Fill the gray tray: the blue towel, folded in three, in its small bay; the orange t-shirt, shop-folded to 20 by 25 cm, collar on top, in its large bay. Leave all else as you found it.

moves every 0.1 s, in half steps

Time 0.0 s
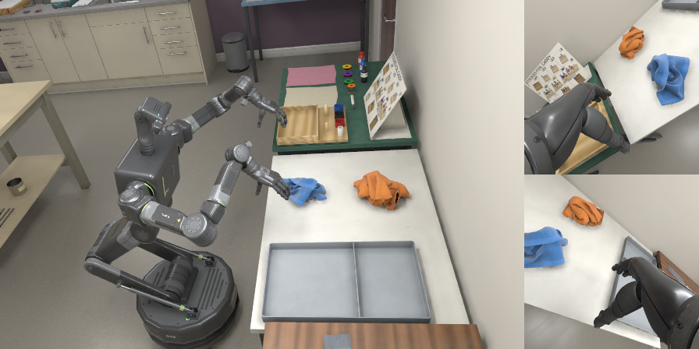C538 R476775581500600500599500483096t515488623i521606624m504606625r487607622l472604602e415757521 L478765688500600500401500517096t515512623i521394624m504394625r487393622l472396602e413761742

R497498499 L497498499
B504504500
B512512500
B523523500
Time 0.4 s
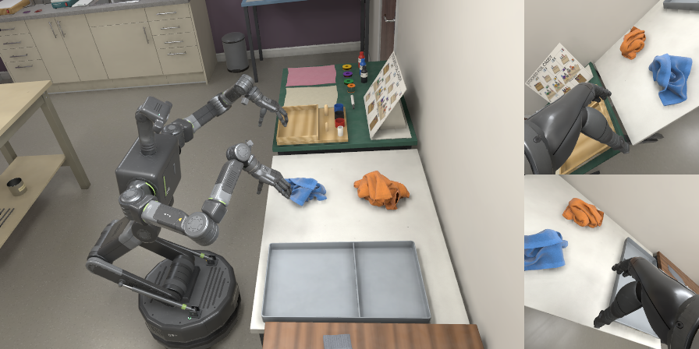C538 R479774582500600500598500483096t515488623i521606624m504606625r487607622l472604602e418757523 L481764690500600500401500517096t515512623i521394624m504394625r487393622l472396602e415761744

B533533500
B538538500
B537537500
B531531500
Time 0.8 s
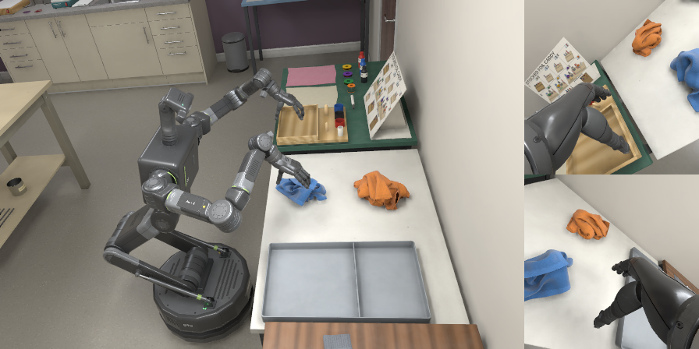C538 R499775597499600500599501483096t515488623i521606624m504606625r487607622l472604602e435757535 L501766704499600499401499517096t515512623i521394624m504394625r487393622l472396602e433762756

B522522500
L487488490 B510510500
hold
hold
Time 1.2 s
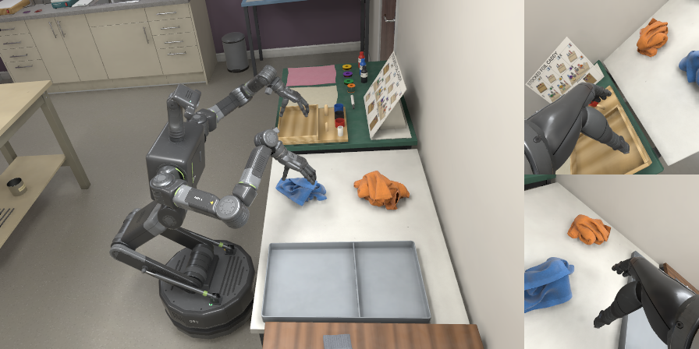C538 R502774599500600500599500483096t515488623i521606624m504606625r487607622l472604602e441757539 L504765706500600500401500517096t515512623i521394624m504394625r487393622l472396602e440761760

hold
hold
hold
hold
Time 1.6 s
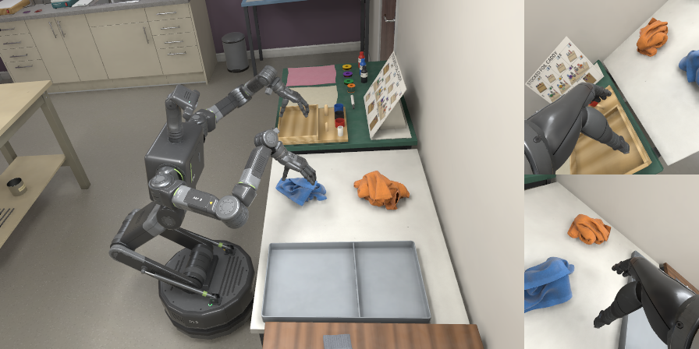C538 R503775599500600500599500483096t515488623i521606624m504606625r487607622l472604602e441757540 L505765707499600500401499517096t515512623i521394624m504394625r487393622l472396602e439761760

hold
hold
hold
hold
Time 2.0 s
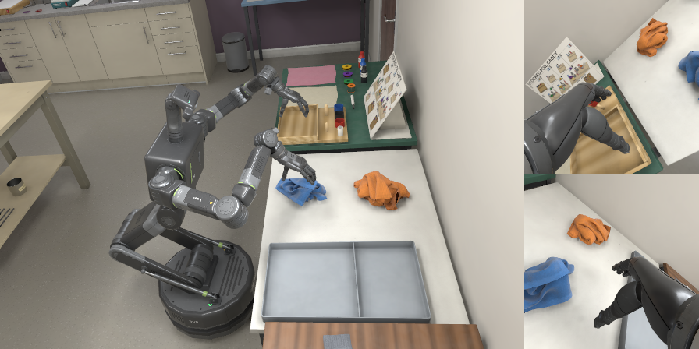C538 R502775599500600500599500483096t515488623i521606624m504606625r487607622l472604602e441757540 L504765706500600500401500517096t515512623i521394624m504394625r487393622l472396602e439761760

hold
hold
R494500502504500500500
R492504508508500503500
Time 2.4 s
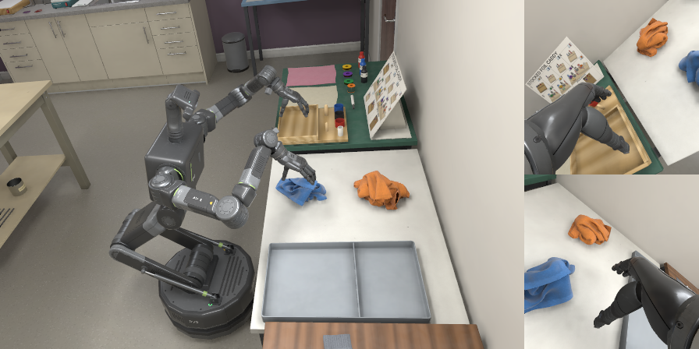C538 R502775600499600501599501483096t515488623i521606624m504606625r487607622l472604602e441757540 L504765706500600500401500517096t515512623i521394624m504394625r487393622l472396602e439761760

R490508513514498507500e495504493
R486510519519498509500e494502492
R482512523526498511500e493504488
R478514529530498513500e492510486
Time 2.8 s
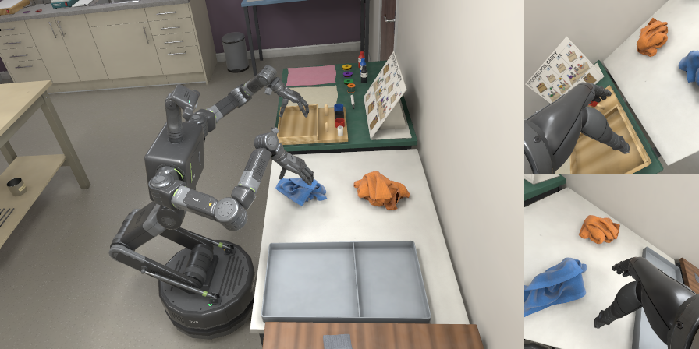C538 R499778604493599515598510485096t515488623i521606624m504606625r487607622l472604602e440758538 L504765707500600500401500517096t515512623i521394624m504394625r487393622l472396602e439761760

R475512533535500516500e489510485
R468510538541502519500e489510485
R463506542547504523500e486514482
R459502546551504528500e485516480
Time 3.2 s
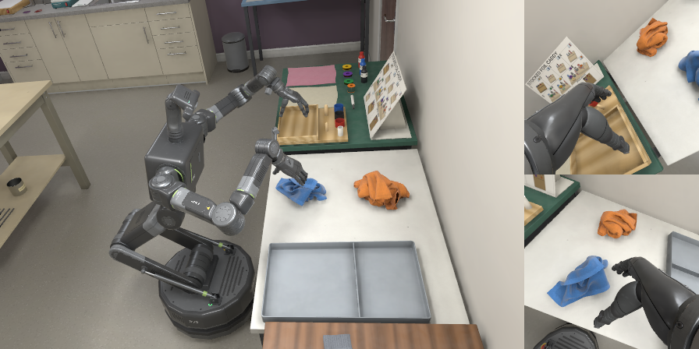C538 R493779614479588543595528489096t515488623i521606624m504606625r487607622l472604602e438760535 L504765706500600500401500517096t515512623i521394624m504394625r487393622l472396602e439761760

R459490546555506531500e482514479
R454482546559510536500e482516477
R453470544561514541500e479516476
R455458541565516546500e479516476
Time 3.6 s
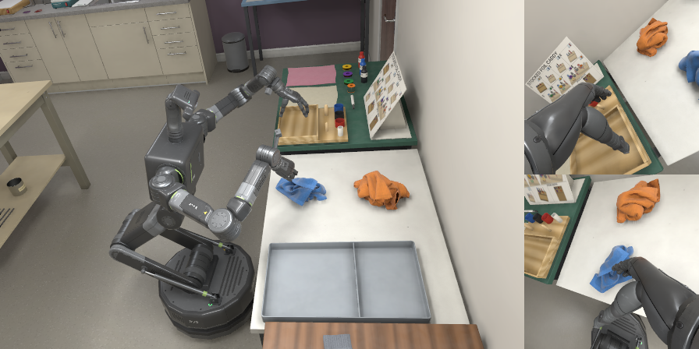C538 R483774624465557574584554499096t515488623i521606624m504606625r487607622l472604602e434763531 L504765706500600500401500517096t515512623i521394624m504394625r487393622l472396602e439761760

R460444534568520553500e476516475
R467434525571522559500e474518474
R476422515571524563500e472516475
R488416503573526569500e472518475
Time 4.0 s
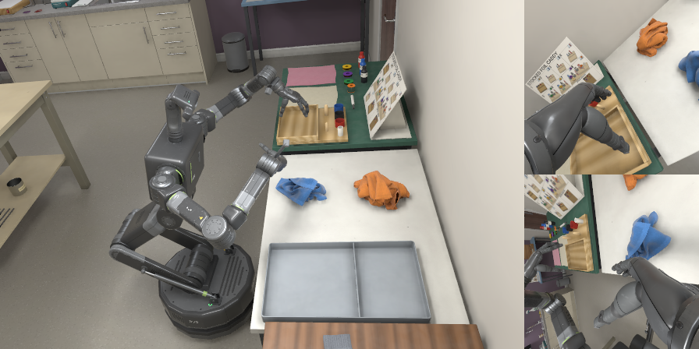C538 R478761630465508593562577516096t515488623i521606624m504606625r487607622l472604602e429766525 L504765706500600500401500517096t515512623i521394624m504394625r487393622l472396602e439761760

R502412488573528573500e473516477
R516414476573526580500e470516476
R528416464572526582500e472514479
R539426455572524587500e475514482
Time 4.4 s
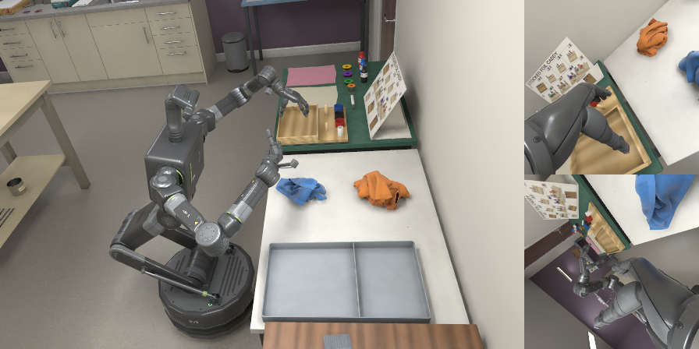C538 R483740625500446584518582554096t515488623i521606624m504606625r487607622l472604602e423769521 L504765706500600500401500517096t515512623i521394624m504394625r487393622l472396602e439761760

R550438450571522589500e481514486
R559450451568518588500e488512492
R565466453564514590500e495510498
R568482460561510587500e501508502
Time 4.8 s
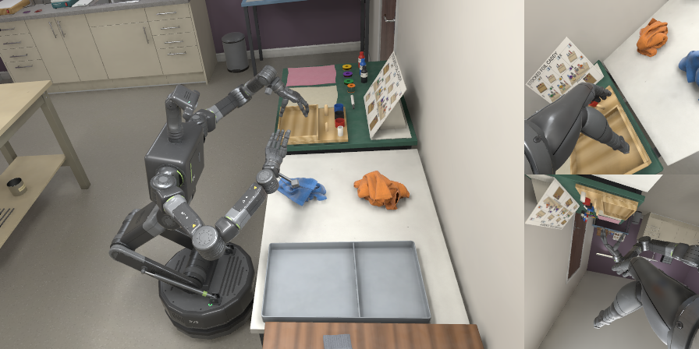C538 R497731614549430551484550585096t515488623i521606624m504606625r487607622l472604602e420771518 L504765706500600500401500517096t515512623i521394624m504394625r487393622l472396602e439761760

R567498469558508586500e508506508
R565514483556506585500e514506512
R560528494551504585500e518504516
R555542502547502584500
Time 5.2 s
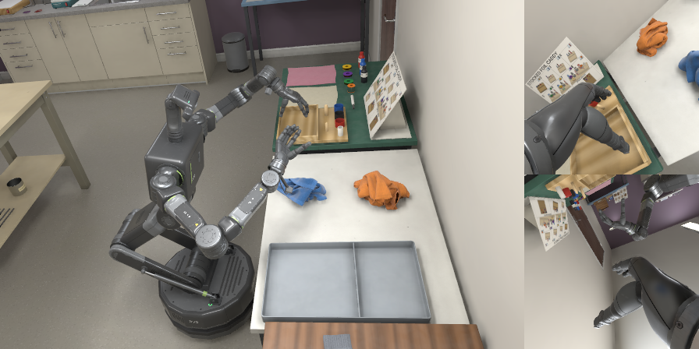C538 R512736610586456527471502596096t515488623i521606624m504606625r487607622l472604602e423771520 L504765706500600500401500517096t515512623i521394624m504394625r487393622l472396602e439761760

R549548507543500586500
R543560510541500585500
R535568511537502586500e520502517
R525576509535504587500e518506516
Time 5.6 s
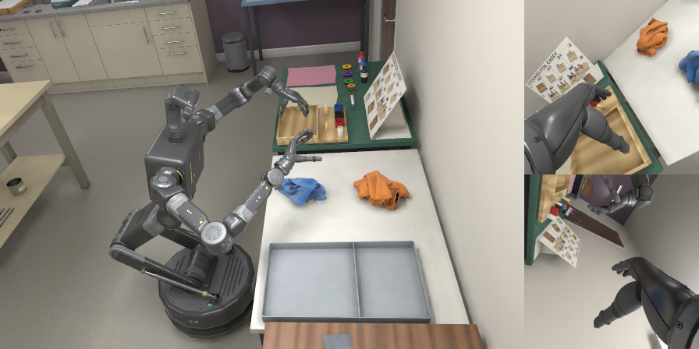C538 R522750612598507520483462591096t515488623i521606624m504606625r487607622l472604602e427772524 L504765706500600500401500517096t515512623i521394624m504394625r487393622l472396602e439761760

R516580506531504589500e514506513
R504580500531506589500
R493576499528506586500
R482568494524508581500e505506507
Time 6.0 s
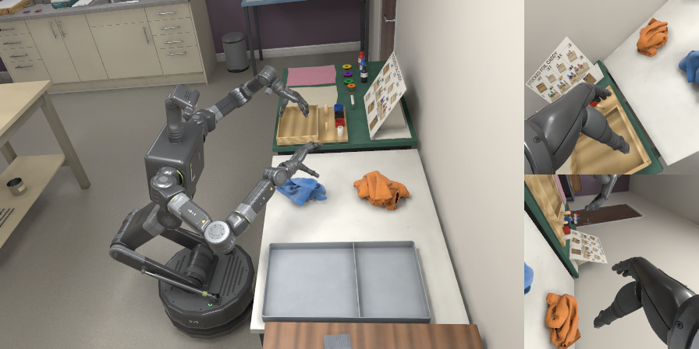C538 R522768613579557523516444581096t515488623i521606624m504606625r487607622l472604602e429773526 L504765706500600500401500517096t515512623i521394624m504394625r487393622l472396602e439761760

R475560493521508574500e505508507
R473552492517506565500e502510506
R471542493515506556500e502506504
R472532495512506549500e502506504
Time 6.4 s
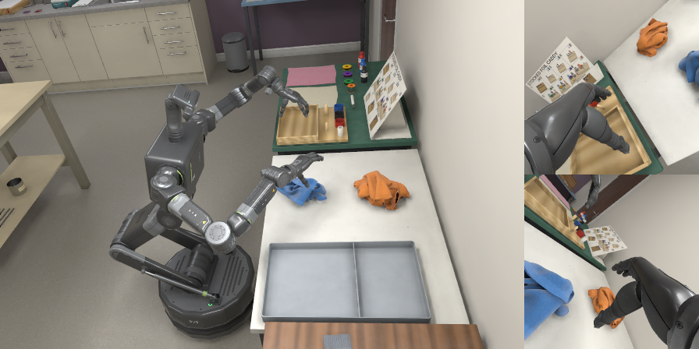C538 R516780612550582528544448574096t515488623i521606624m504606625r487607622l472604602e429774527 L504765706500600500401500517096t515512623i521394624m504394625r487393622l472396602e439761760

R472526495509504542500e502506504
R474520496508502534500e501504502
R479514496505502526500e501504502
R483508496504502520500
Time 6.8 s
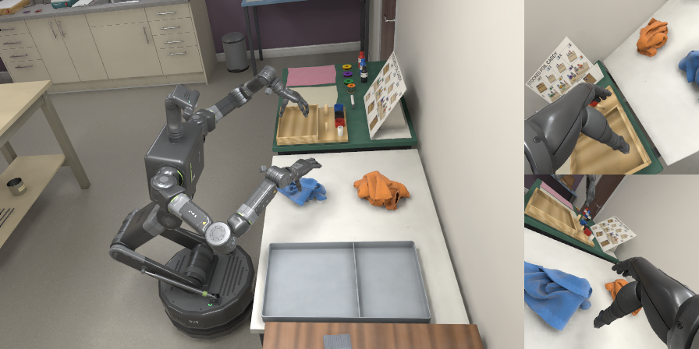C538 R511784612532589531555455570096t515488623i521606624m504606625r487607622l472604602e429775527 L504765706500600500401500517096t515512623i521394624m504394625r487393622l472396602e439761760

R488502497503502512500
hold
R497500497501500502500
hold
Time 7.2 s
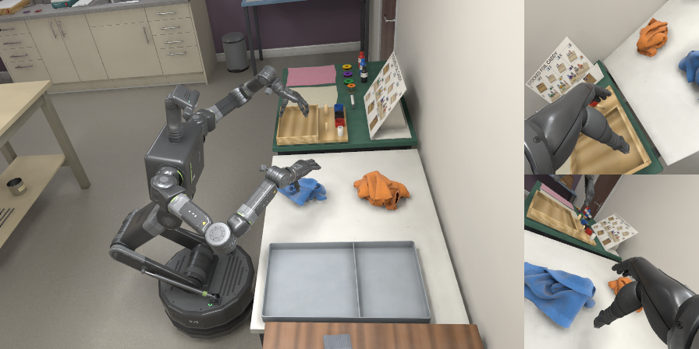C538 R509785611527591533558458569096t515488623i521606624m504606625r487607622l472604602e429775527 L504765706500600500401500517096t515512623i521394624m504394625r487393622l472396602e439761760

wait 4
R497496497
R495494498
hold
hold
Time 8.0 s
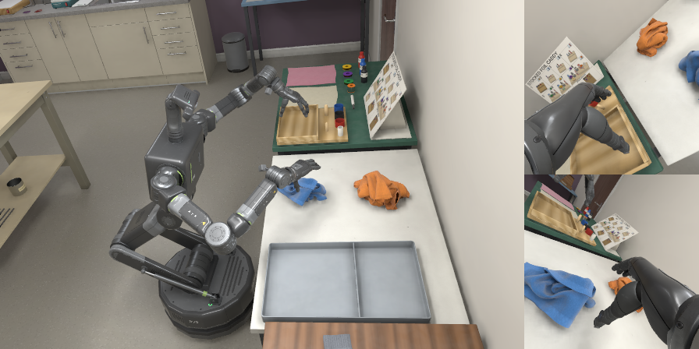C538 R509784611527591533558458570096t515488623i521606624m504606625r487607622l472604602e429775527 L504765706500600500401500517096t515512623i521394624m504394625r487393622l472396602e439761760

hold
R498500501t500503501i500497501m500497500r500497500l500498501 L493500488500498500500t500497501i500503501m500503500r500503500l500502501
R498504501503500497500t500508501i500492501m500491500r500491500l500494503 L487504475500494500500t500492501i500508501m500509500r500509500l500506503
R497508503505498496500t500512501i500489501m500488500r500488500l500492504 L481510460500492500500t500488501i500511501m500512500r500512500l500508504
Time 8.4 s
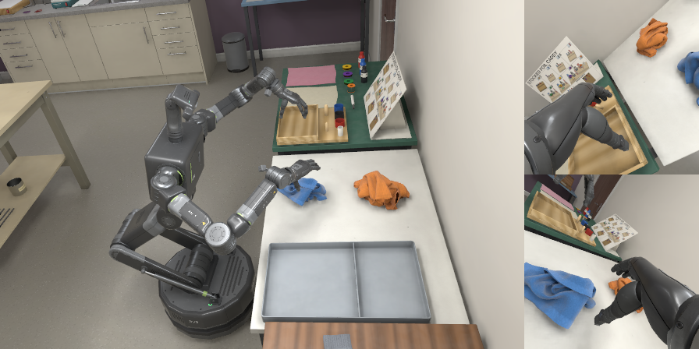C538 R509785612528590533558456569091t515494624i521599626m504600625r488600622l472600604e429776527 L503766704500600500401500515091t515506624i521401626m504400625r488400622l472400604e440761760

R495510504507498495500t500512500i500488500m500488500r500488500 L477514451500490500500t500488500i500512500m500512500r500512500
R496510506508498494500t500511500i500489500m500488500r500488500l501495502 L475516447500488500500t500489500i500511500m500512500r500512500l500505502
R496512506508498494500t500512500i500489500m500488500r500488500l501493503 L476518449500488500500t500488500i500511500m500512500r500512500l501507503
R498512505508498494500t500514500i500489500m500488500r500488500l500488503 L477518451500488500500t500486500i500511500m500512500r500512500l501512503
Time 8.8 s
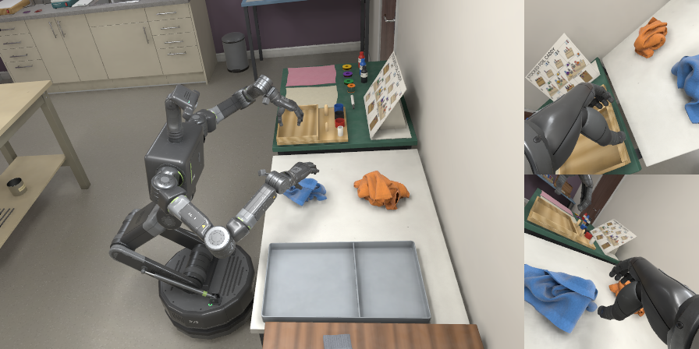C538 R509787613530588538555452568065t515507624i521586626m504587625r488586622l472594607e428780527 L499769695500600500400500508065t515493624i521414626m504414625r488413622l472406607e444763756

R496512506506498493500t500512500i500489500m500488500r500488500l500485502 L477518451500488500500t500488500i500511500m500512500r500512500l500515502
R498512505506498493500t500504500i500498500m500499500r500495500l500490500 L480518452500488500500t499500500i500500499m500501500r500505500l500510500e525494476
R498512505508498494500t501515498i500492499m500496499r500496500l500494499 L479518457502488499500t500491499i500505499m500503499r500505500l500507499e520482481
R498512505508498494500t500501500i500497500m500497500l500500499 L480520458502488499500t500501500i500503500m500503500r500502500l500500499e519480483
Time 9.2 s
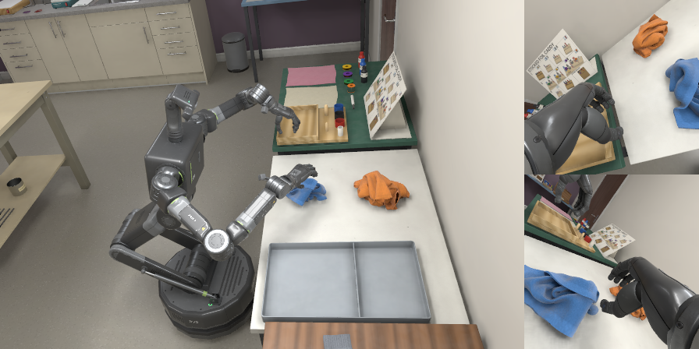C538 R509790614533584542552446566044t515519624i521577625m504579625r488577622l473579609e426783527 L496773686500600500400500499048t515484624i521421625m504421625r488423622l473422609e449762752

R496514506508498494500t500504500i500496500m500497500l500498500 L481522460500488500500t500497500m500505500r500503500l500503500e518480481
R498514505507498495500t501515496i500490498m500493499 L484522461500488500500t500494499i500503500m500501500e518482481
R498512505508500492500t500498500i501500500m500499500 L485520465500488500500t502479496i500510499m500504499e517480480
R498514505506500493500i500503501 L484522468500488500500t500499500i500501500m500501500e517480480
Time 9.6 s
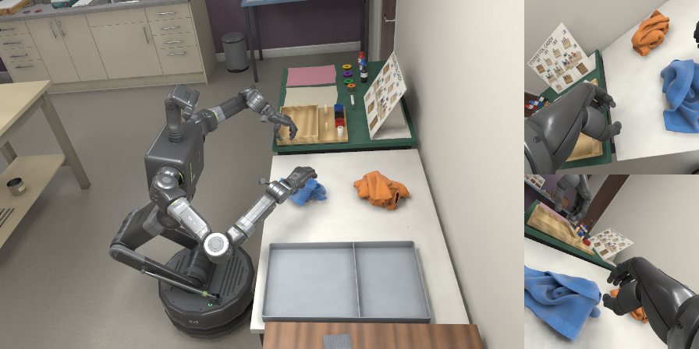C538 R509793616537580547549440563030t516527623i521571625m504573625r488575622l472577609e424787527 L492779678500600500400500490027t516470622i521430625m504427625r488426622l473424609e452758748

R498514505507498495500i500506501 L487522471500488500500e516482482
R501514506507498495500 L490522472500488500500i500496501e516482482
R501514506507498495500 L491522473500488500500e515476478
R498514505507498495500 L490524476500488500500e514480481
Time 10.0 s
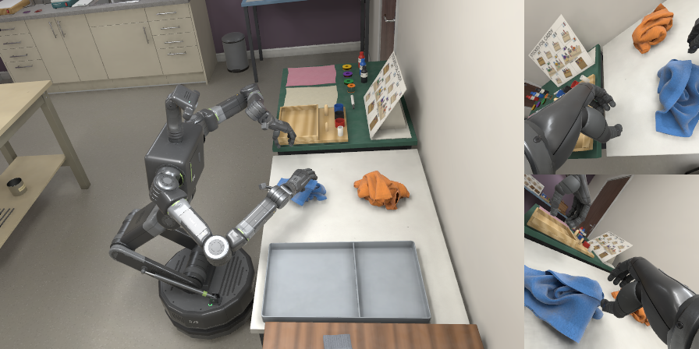C538 R509796617539577551546436561039t515520624i521575625m504574625r488575622l472577609e423791528 L491784672500600500402500482038t515479624i521426626m504427625r488426622l473424609e455754745

R498514505505498496500 L491524478500486500500e514478481
R500516504503498497500 L491526480500486500500e514478477
R502514506504498498500 L491526480500486500500e514478477
R502516506504498498500 L491528480500488500500e513478475
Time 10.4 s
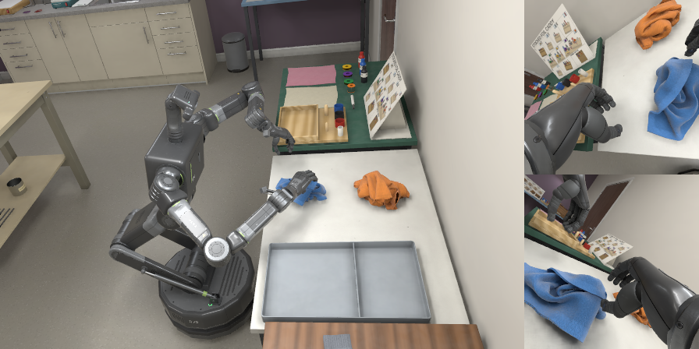C538 R510799618539575554544433560040t515520624i521575625m504574625r488575622l472577609e422795530 L489789668500600500404500472038t515479624i521427626m504427625r488426622l473424609e458749740

R501516506503498497500 L492528482500488500500e513482475
R502516504503498497500 L493528483500488500500e514490477
R502514504503498497500 L495528487500486500500e514494477
R502516504504498498500 L495530489500486500500e512490477
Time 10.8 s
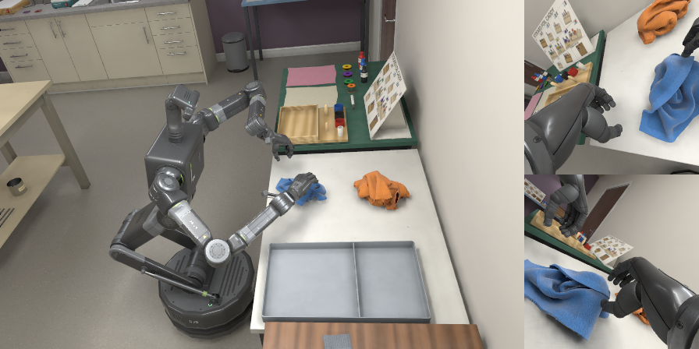C538 R510803619540573556542432560040t515520624i521575625m504574625r488575622l472577609e422799532 L488795665500600500406500465038t515480624i521427626m504427625r488426622l473424609e461747735

R502514506503500497500 L495528489500486500500e512494477
R502514504503500497500 L496524491500490500500
R502510504 L498518494500492500500
R501504502502498499500
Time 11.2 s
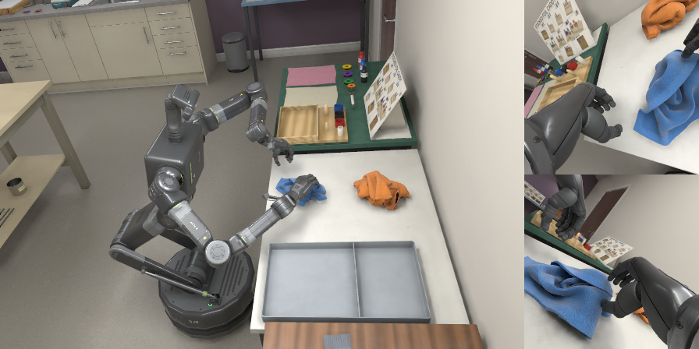C538 R511806620541571557541430558040t515520624i521575625m504574625r488575622l472577609e421802534 L488800664500600500409500458038t515480624i521427626m504427625r488426622l473424609e463747732

L498502501
hold
hold
R497498499
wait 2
L496496500
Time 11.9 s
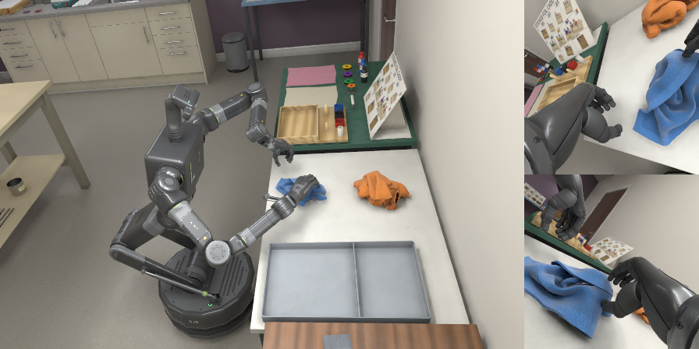C538 R511806620540571558540429558040t515520624i521575625m504574625r488575622l472577609e421803534 L488800664500600500409500458038t515480624i521427626m504427625r488426622l473424609e463747732

hold
hold
hold
R500498504
R503496507
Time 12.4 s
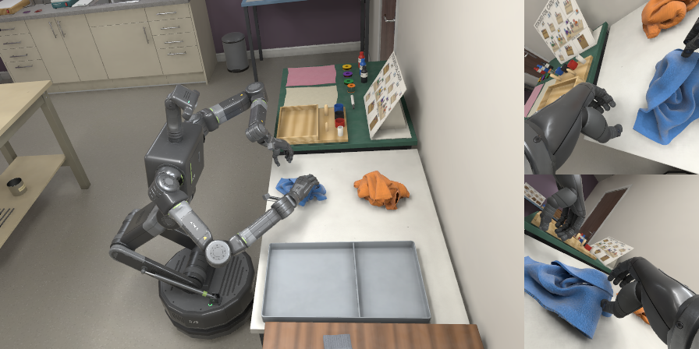C538 R511806620540571558540429558040t515520624i521575625m504574625r488575622l472577609e421803534 L488800664500600500409500458038t515480624i521427626m504427625r488426622l473424609e463747732

R505496513
R506496515
R507498517
R507498517
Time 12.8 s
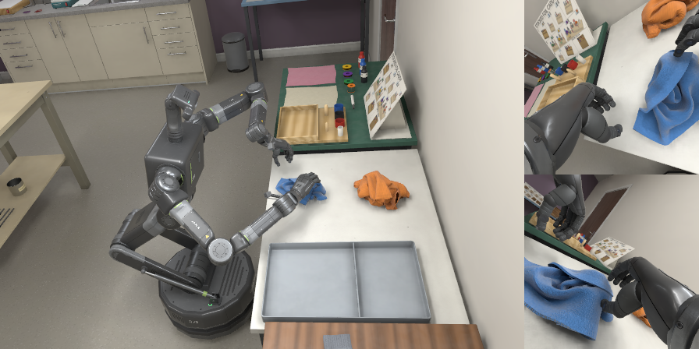C538 R513806623540571558540430558040t515519624i521575625m504574625r488575622l472577609e423802536 L488800664500600500409500458038t515480624i521427626m504427625r488426622l473424609e463747732

R507498517
R507496517
R505496513
R504496509
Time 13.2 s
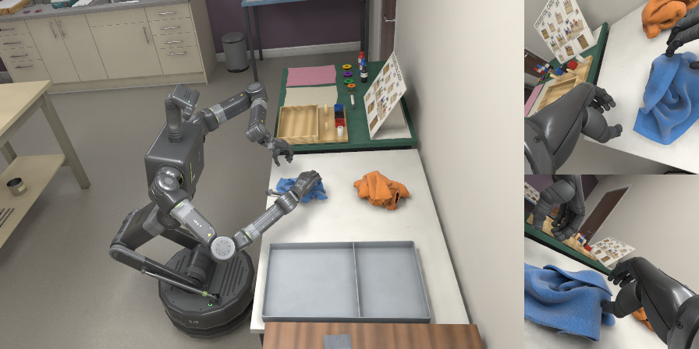C538 R515806626540571558540430558040t515519624i521575625m504574625r488575622l472577609e425802539 L488800664500600500409500458038t515480624i521427626m504427625r488426622l473424609e463747732

R500498504
R499498503
hold
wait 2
R498498501496500502500
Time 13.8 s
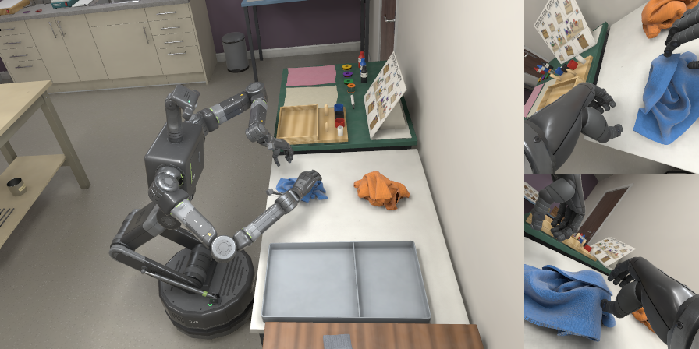C538 R515806627540571558540430558040t515519624i521575625m504574625r488575622l472577609e426802539 L488800664500600500409500458038t515480624i521427626m504427625r488426622l473424609e463747732

R499498503493500505500
R502496504488500507500
R502498504485500511500e523460492
R502498504483500512500
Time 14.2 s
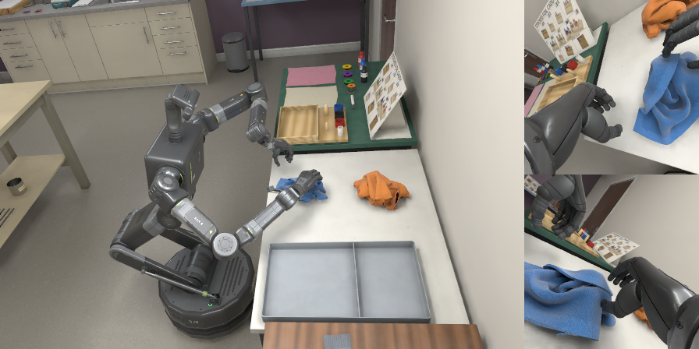C538 R515806627537577553544436563040t515519624i521575625m504574625r488575622l472577609e429797538 L488800664500600500409500458038t515480624i521427626m504427625r488426622l473424609e463747732

R502498504483500512500
R502496506483500512500
R501498506485500511500
R500498504486500508500
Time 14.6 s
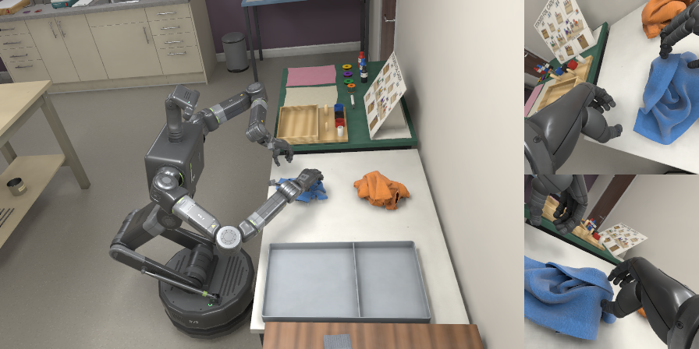C538 R516806628530585544548447570040t515519624i521575625m504574625r488575622l472577609e433790539 L488800664500600500409500458038t515480624i521427626m504427625r488426622l473424609e463747732

R501498502490502507500
hold
hold
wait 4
R496498502
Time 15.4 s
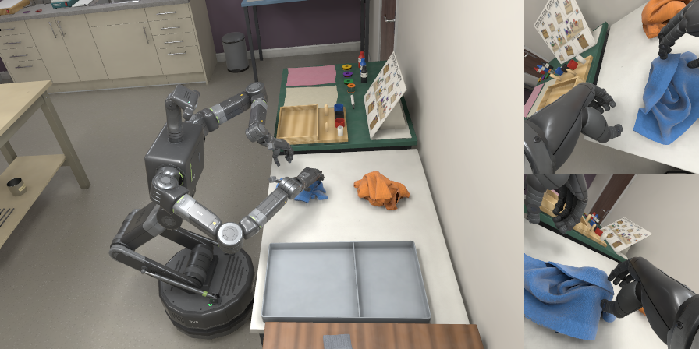C538 R516807628528587540550452572040t515519624i521575625m504574625r488575622l472577609e435788539 L488800664500600500409500458038t515480624i521427626m504427625r488426622l473424609e463747732

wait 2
R498496501
hold
Rt500503500i500497500m500498500r500497500l500497500
Rt500505500i500495500m500495500r500495500l500495500
Ri500495500r500495500l500495500
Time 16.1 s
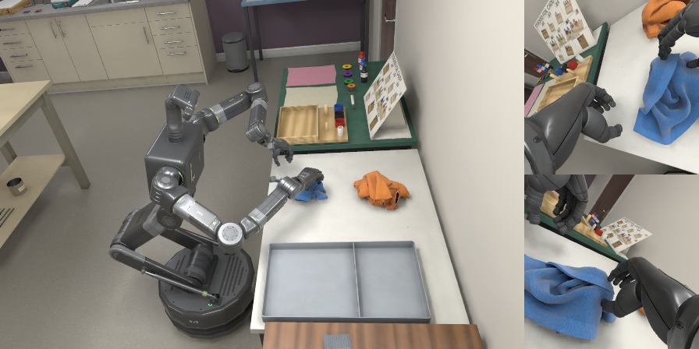C538 R516806628528587540550452572035t515522624i521572625m504572625r488572622l472574609e435788539 L488800664500600500409500458038t515480624i521427626m504427625r488426622l473424609e463747732

Rt500504500i500495500m500495500r500495500l500495500
Rt500503500i500495500m500495500r500495500l500495500
Rt500503500i500495500m500495500r500495500l500495500
Rt500504500i500495500m500495500r500495500l500495500
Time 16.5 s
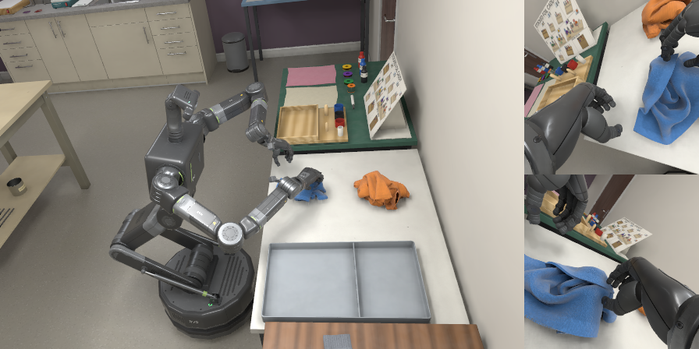C538 R516806628528587540550452572025t515526624i521566625m504566625r488566622l472568609e435788539 L488800664500600500409500458038t515480624i521427626m504427625r488426622l473424609e463747732

Ri500495500m500495500r500495500l500495500
Rt500504500i500495500m500495500r500495500l500495500
Rt500504500i500495500m500495500r500495500l500495500
Rt500504500i500495500m500495500r500495500l500495500
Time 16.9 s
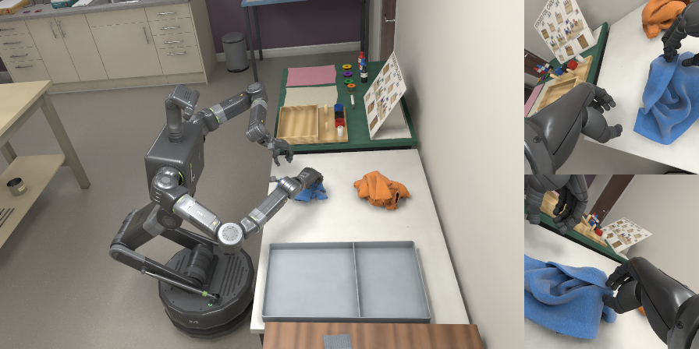C538 R516806628528587540550452572014t515530624i521560626m504559625r488560622l472561609e435788540 L488800664500600500409500458038t515480624i521427626m504427625r488426622l473424609e463747732

Rt500504500i500494500m500495500r500494500l500495500
Rt500505500i500494500m500495500r500494500l500495500
Rt499505500i500494500m500495500r500494500l501495500
Rt499505500i500494499m500495500r500494500l501495500
